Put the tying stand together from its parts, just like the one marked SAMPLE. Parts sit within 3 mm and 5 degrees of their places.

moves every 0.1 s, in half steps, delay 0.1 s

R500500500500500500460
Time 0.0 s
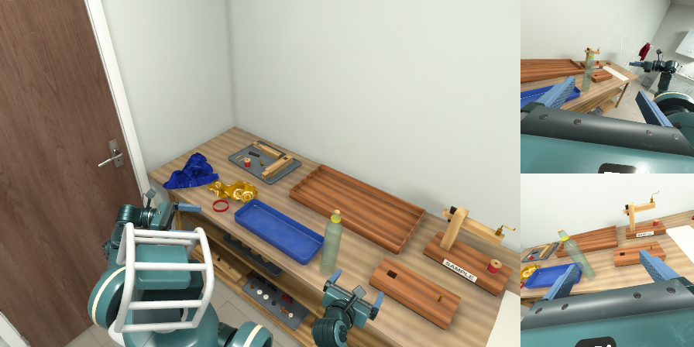C538 R566709393554529579582504443110e555754309 L448698443600507498498494400110e361759466

R500486500500500500460
R500464500500500500460
R500438500500500500460
R500416498500500500465
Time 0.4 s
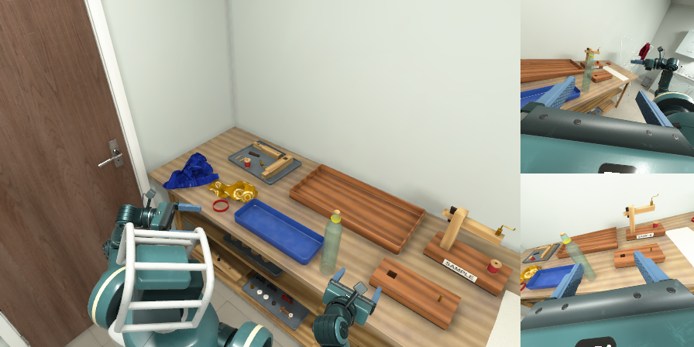C538 R566703393553529579582504443087e556750310 L448698443600507498498494400110e361759466

R500400498
R498394500
R498390500
R500392500
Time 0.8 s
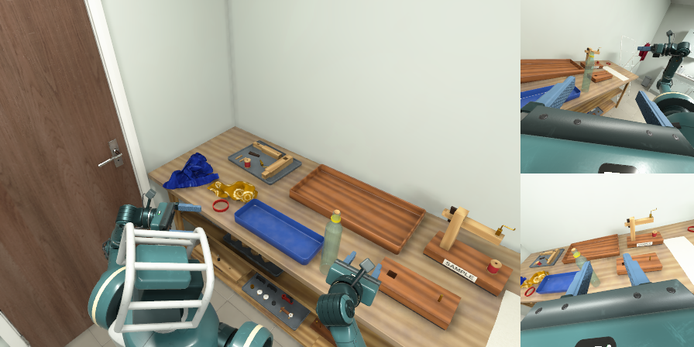C538 R566678393553530579582504443056e562725317 L448698443600507498498494400110e361759466

R500394500
R500398498e492416529
R500412498
R500434502
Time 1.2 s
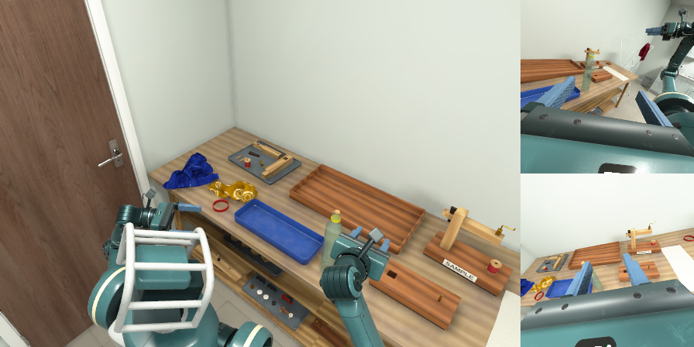C538 R566657393553530579582504443056e561706322 L448698443600507498498494400110e361759466

R500458500
hold
R502498498
hold
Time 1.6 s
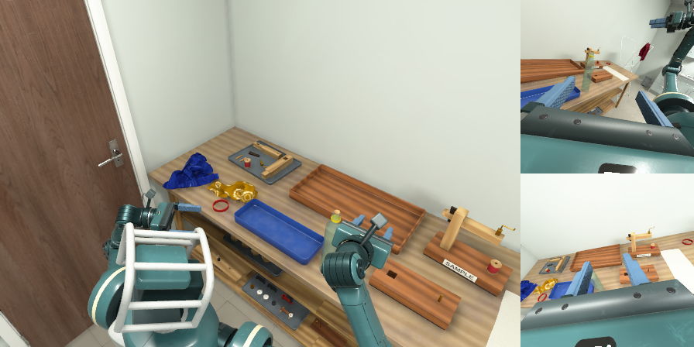C538 R566651393553529579582504443056e559702324 L448698443600507498498494400110e361759466

R500500500
R500496500 L500496500
R500484500e502482502 L500482500e500482500
R500466500e502466500 L500466500e500466498
R500454500e500454500 L500454500e500454500
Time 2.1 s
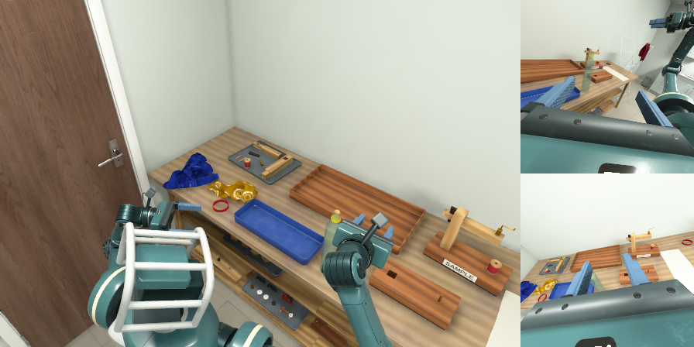C538 R566648393553529579582504443056e560698324 L448695443600507498498493400110e362754467

R500448500e498448502 L500448500e501446504
R500448500e497448503 L500448500e501446504
R500454500e500456502 L500456500e500454502
R500462500e500462500 L500462500e500462500
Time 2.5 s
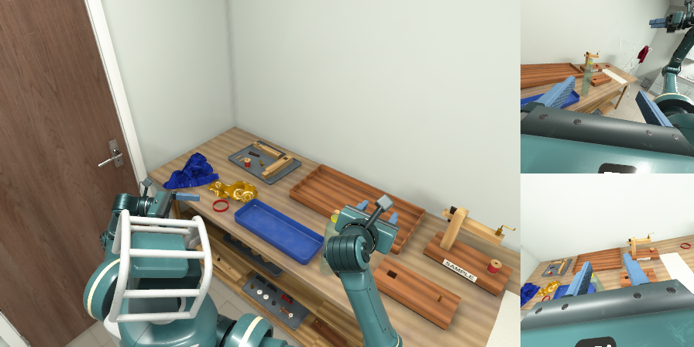C538 R566637393553529579582504443056e559687324 L448684443600507498498494400110e362743467

R500464500e500464498 L500464500e500464500
R500468500e502468498 L500468500e499470496
R500480500e505478497 L500480500e497482493
hold
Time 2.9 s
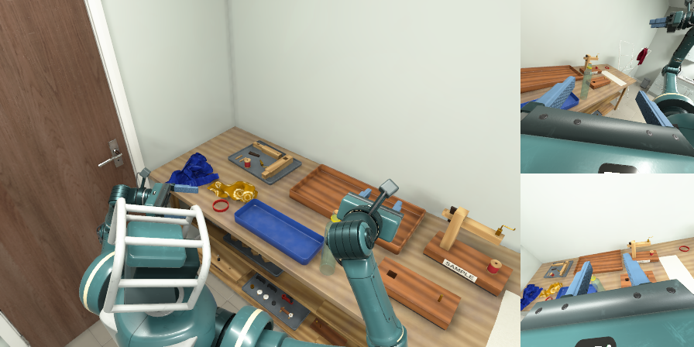C538 R566630393553529579582504443056e559682324 L448677443600507498498493400110e362738467

hold
hold
hold
hold
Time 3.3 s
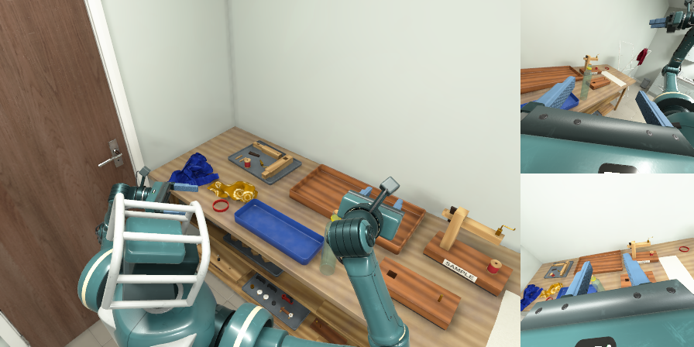C538 R566630393553529579582504443056e560681324 L448677443600507498498494400110e361737466

B502501502
B507503507
B514506514
B523509522
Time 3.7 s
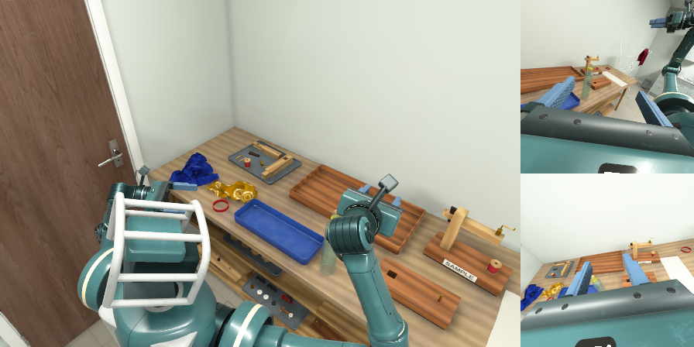C538 R566630396552529580583504444056e560681326 L447677445600507499499494400110e361737467

B530512529
B537515535
B543518541
B549521547
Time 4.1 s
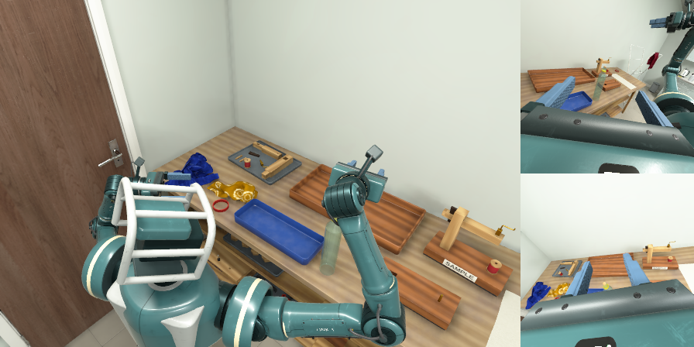C538 R562630428543529585589504454056e564681360 L439677463599507510511494401110e350737476

B553524552
B556526556
B559527559
B561528561
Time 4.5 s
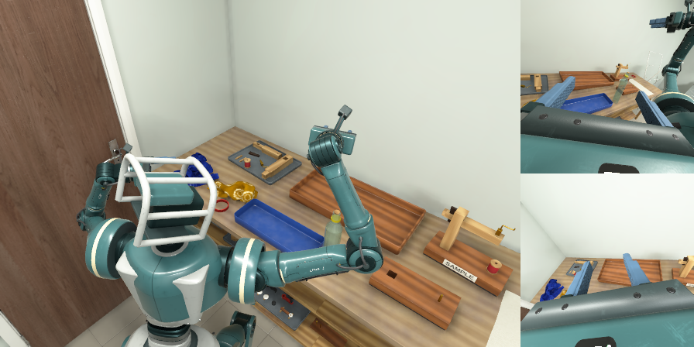C538 R549630476528529591595504469056e563681408 L421677490596507527527494404110e332737487

B564529563
B564529563
B564528563
B562528561
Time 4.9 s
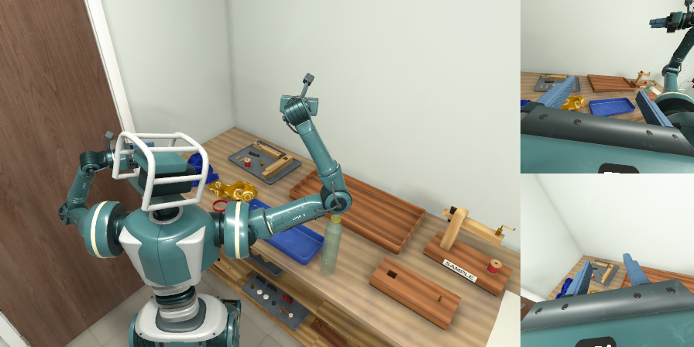C538 R525630527510529595599504488056e551681462 L397677516589507544545493411110e310737496

B560527559
B556525555
B553523552
B547521547
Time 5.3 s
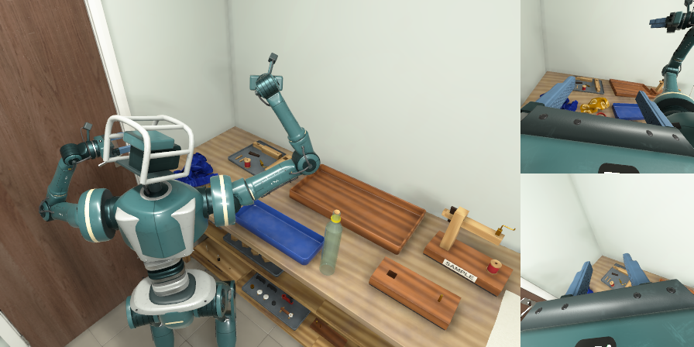C538 R495630567494529595600504505056e533681508 L371677534580507559559493420110e289737500

B542518541
B536516536
B530513529
B522509522
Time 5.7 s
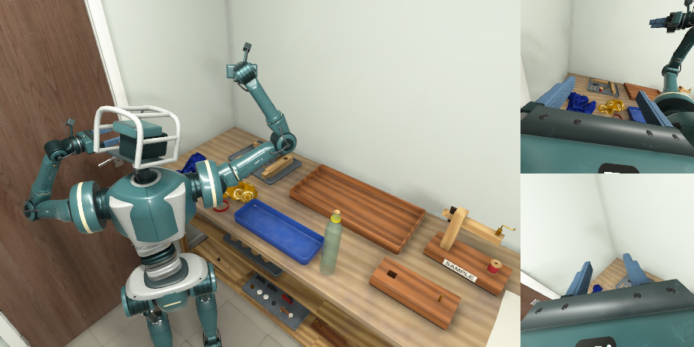C538 R475630588484529594599504515056e520681531 L355677543574507567567493426110e277737500

B515505514
B507502507
hold
hold
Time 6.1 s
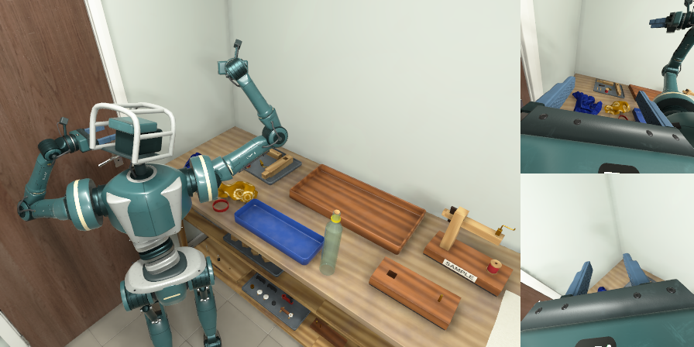C538 R467630595481529594598504519056e512681542 L349677546571507570570493429110e272737500

hold
hold
R502522509498504500500
R505548515494508501500
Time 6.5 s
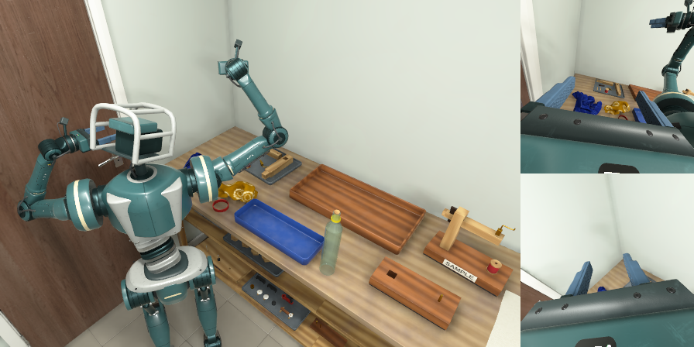C538 R467631595482529594598504518056e513682542 L349677546571507570570494429110e272737500

R507574522492512500500
R508592528490516500500
R509604533489516502500
R509608533489516502500
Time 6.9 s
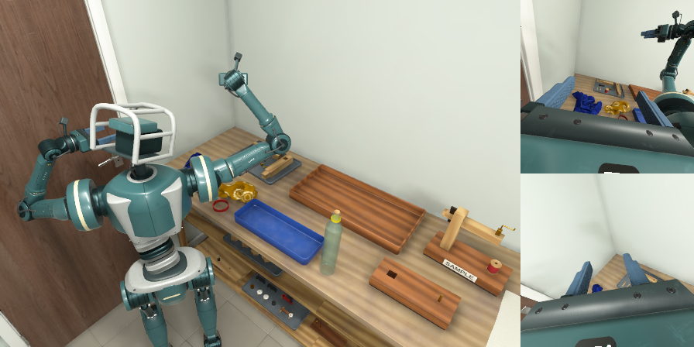C538 R469647600490535593600505508056e515689542 L349677546571507570570494429110e272737500

R509608533490514500500
R507608532490514500500
R507606532492512500500
R508608530492512500500
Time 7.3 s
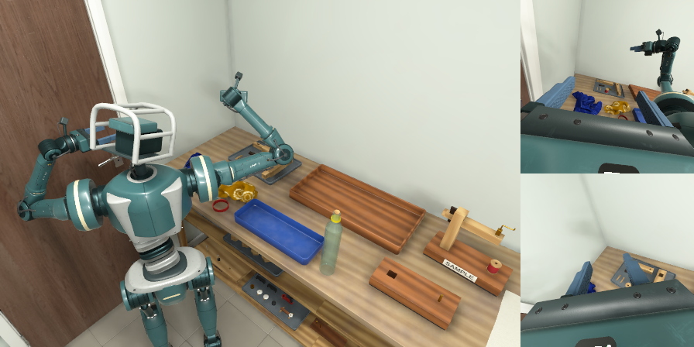C538 R471674608501542591600506496056e519706540 L349677546571507570570494429110e272737500

R508606530492512500500
R508606530492512500500e507540479
R507608532491512502500
R508608530491512502500
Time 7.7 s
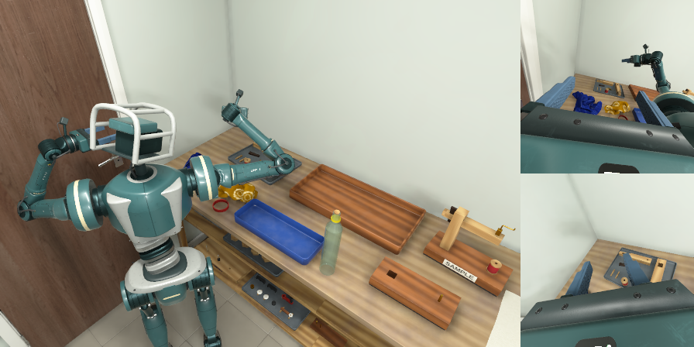C538 R473698615510548587599506486056e520715536 L349677546571507570570494429110e272737500

R506606530492512500500
R506608530492512500500
R507608532492512500500
R508606530492512500500
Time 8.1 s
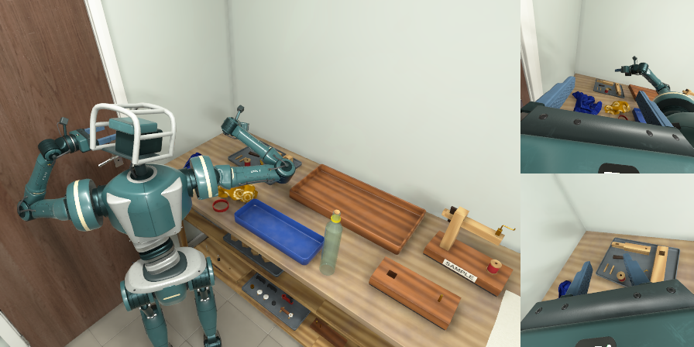C538 R475722622517553583597505477056e521719533 L349677546571507570570494429110e272737500

R508606530492512500500
R508606530491512502500
R508606530491512502500
R508606530492514500500
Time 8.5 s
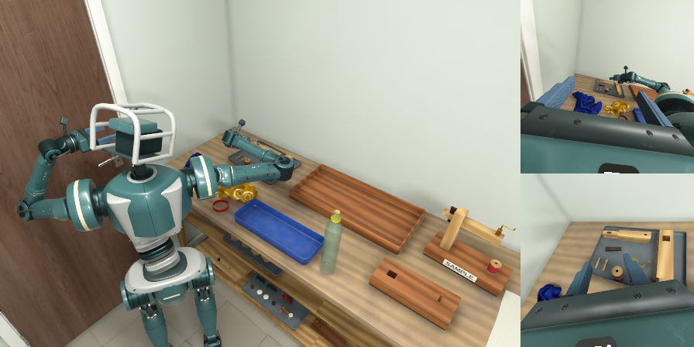C538 R476746628525558577595503468056e520715537 L349677546571507570570494429110e272737500

R506606528492514500500
R507596526492514500500e468442565
R506574520492512500500e466444560
R505548513494508501500e469458547
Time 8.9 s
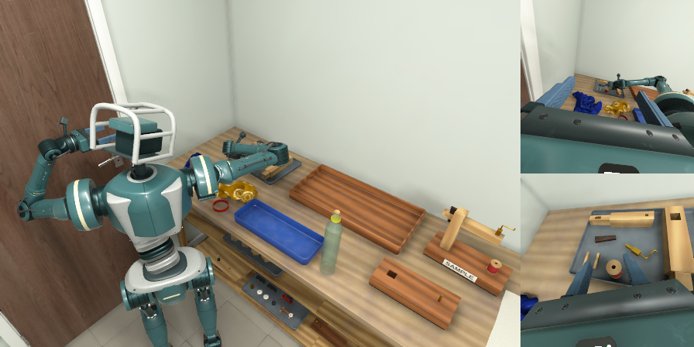C538 R478766634532563571591501458056e514704550 L349677546571507570570494429110e272737500

R503528507e480476526
R502514502498502502500e489484514
R500506502
hold
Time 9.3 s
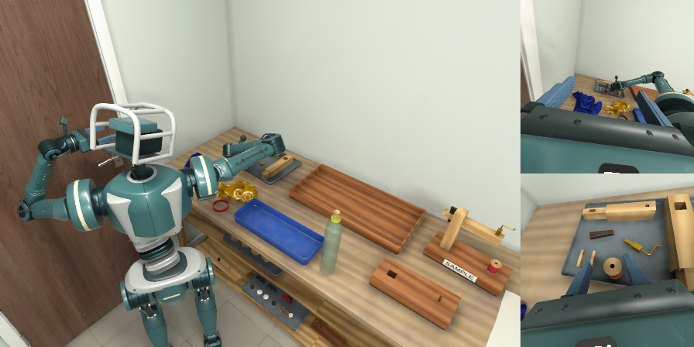C538 R479771635533564569590500456056e511700554 L349677546571507570570494429110e272737500

hold
hold
R502510500
R504524501e489492514
R508536502e486486517
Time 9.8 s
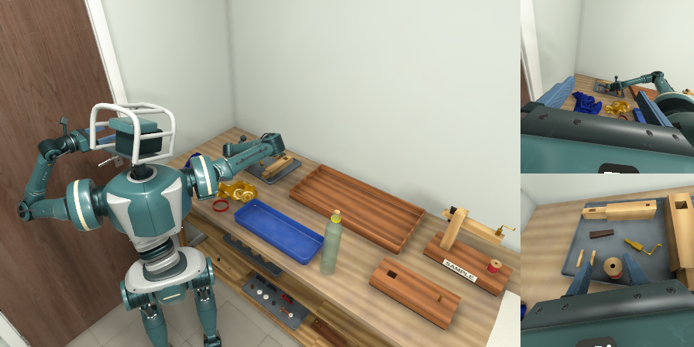C538 R479772635533564569590501456056e510699556 L349677546571507570570494429110e272737500

R510540502e481492522
R508538502e483494521
R503530503
R502520502
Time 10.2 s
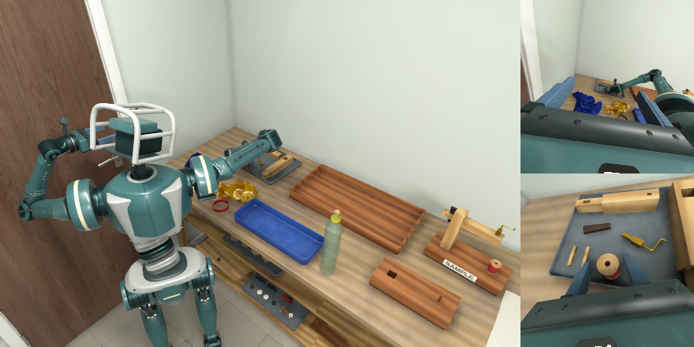C538 R480780635533565569590500456056e506697560 L349677546571507570570493429110e272737500

R502512502e490492510
hold
hold
hold
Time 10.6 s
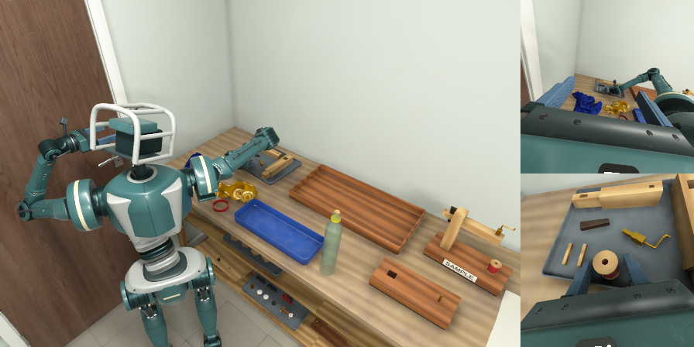C538 R481783636533565569590500456056e505696561 L349677546571507570570493429110e272737500

R500502500
hold
R500500500500500500460
R500498500500500500460
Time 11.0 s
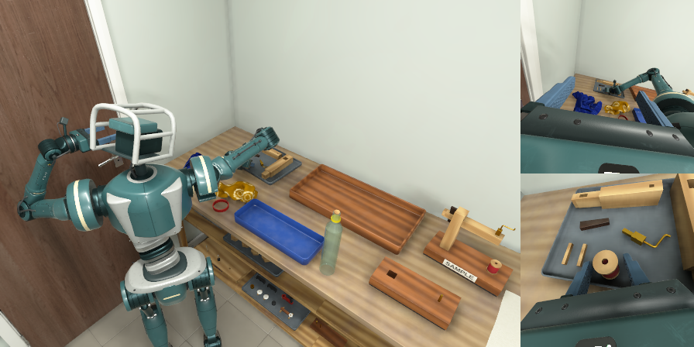C538 R481783636533565569590500456056e505697562 L349677546571507570570494429110e272737500

R500500500500500500460
R500500500500500500460
R500500500500500500462
hold
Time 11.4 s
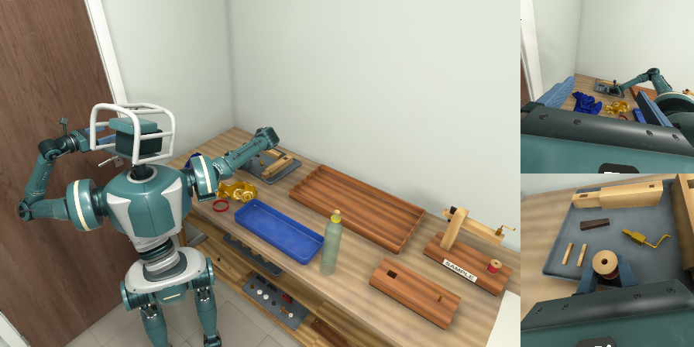C538 R481783636533565569590500456033e505697562 L349677546571507570570494429110e272737500

hold
hold
R500486500
R500472500
R500454500
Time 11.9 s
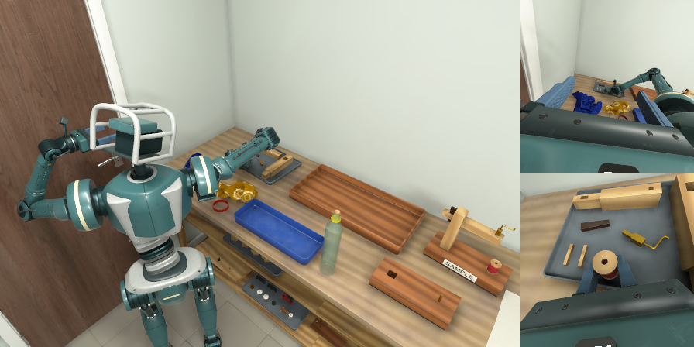C538 R481780636533565569590500456032e506696560 L349677546571507570570494429110e272737500

R500438498
R500422498
R500416500
R500408500498500498500e522492464
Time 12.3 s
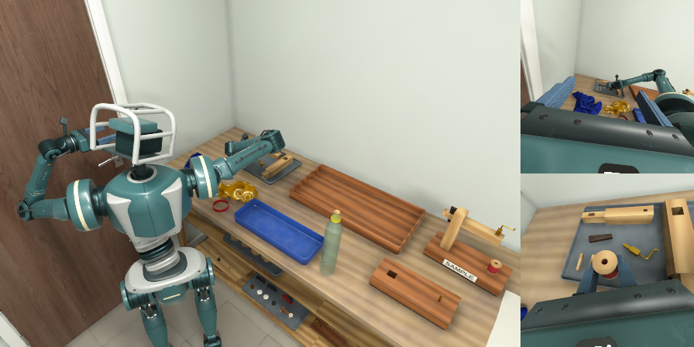C538 R481764636533565569590501456032e512695551 L349677546571507570570494429110e272737500

R500406498e514492472
R500402498e511494476
R502404498e509490479
R502404500
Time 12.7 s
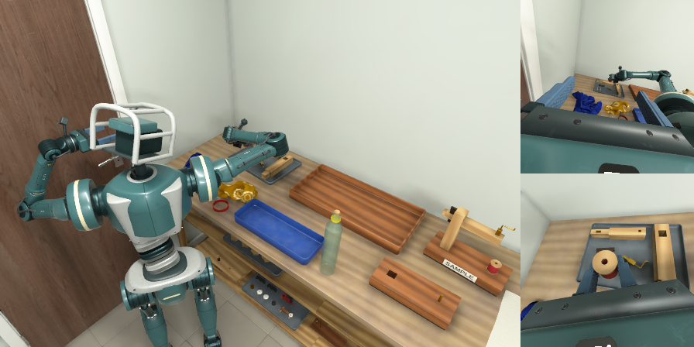C538 R481743636533565569590500456032e515694546 L349677546572507570570494429110e272737500

R500404500
R500406500
R502412500
R500430500
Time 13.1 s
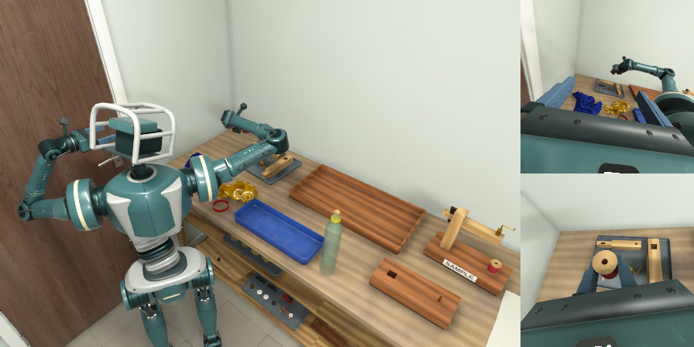C538 R481722636534565569590500456032e514687543 L349677546571507570570494429110e272737500

R500450500
R500474500
hold
R500500500
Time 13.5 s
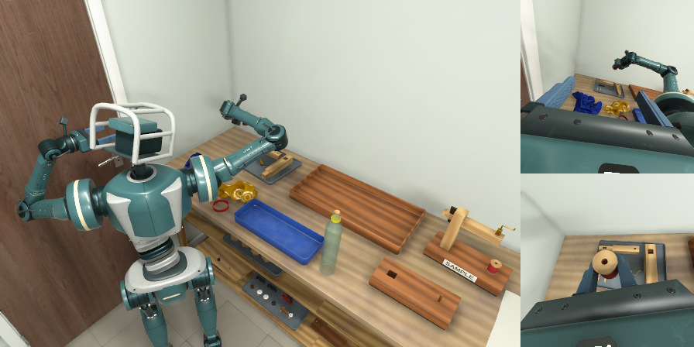C538 R481715636534564569590500456032e513684543 L349677546571507570570494429110e272737500

hold
R500500500 B499500499
B496497496
B490493491
B484489484
B477485477
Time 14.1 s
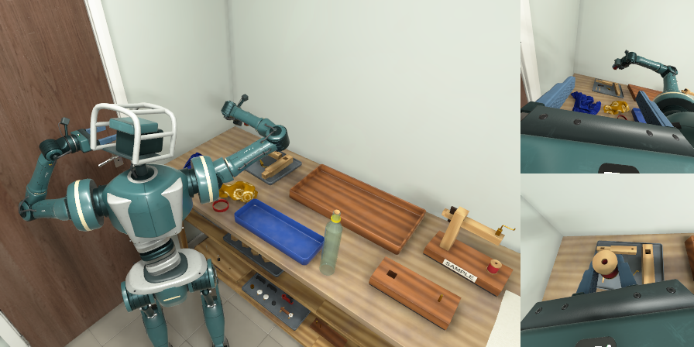C538 R486715632535564568589500454032e519684537 L353677545573507568569493428110e276737501

B470480471
B464476465
B459473460
B455471456
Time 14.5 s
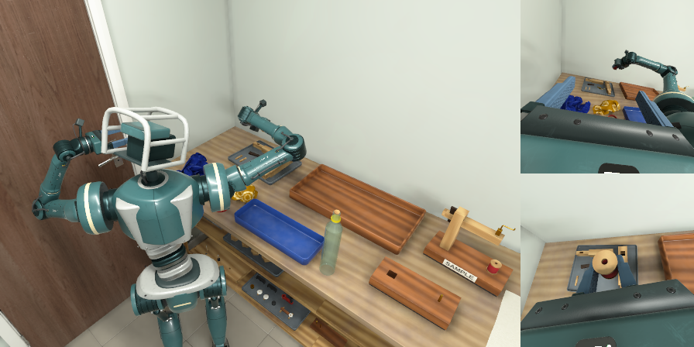C538 R509715616540564565585500447032e532684520 L369677540578507562563493422110e288737502

B451469453
B449468450
B447466448
B446466447
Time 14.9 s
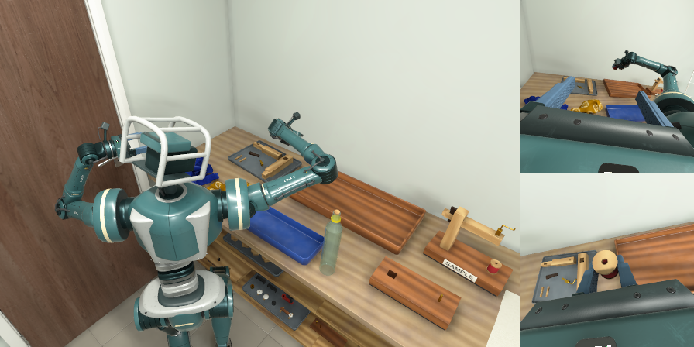C538 R551715578550564558575500434032e562684474 L401677525587507549549494413110e318737501

B445465447
B446466448
B448467450
B452469452
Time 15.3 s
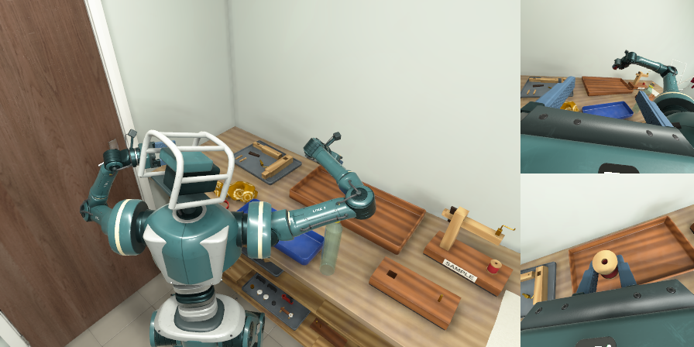C538 R587715534559564549564500423032e580684430 L430677506594507534535494406110e343737495

B455471456
B459474460
B464477465
B471480471
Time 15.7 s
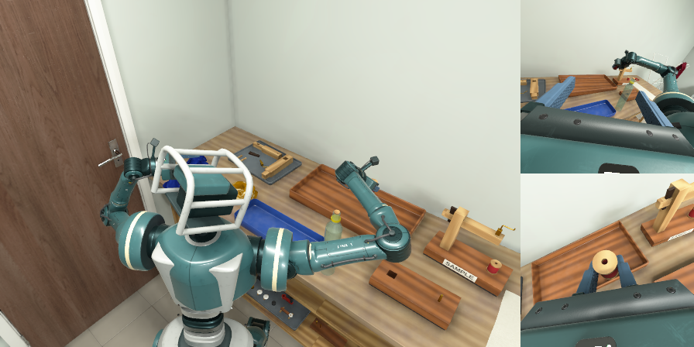C538 R610715494565564541553500415032e589684395 L450677487597507522522494403110e362737488

B477484476
B483489483
B489493490
hold
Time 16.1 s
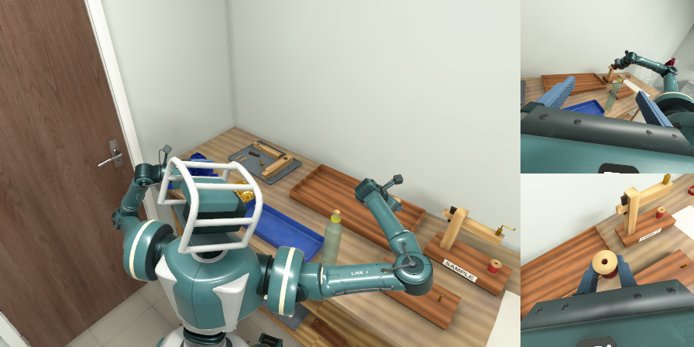C538 R619715475567564537548500412032e592684380 L459677477598507516516494402110e369737485

hold
hold
hold
hold
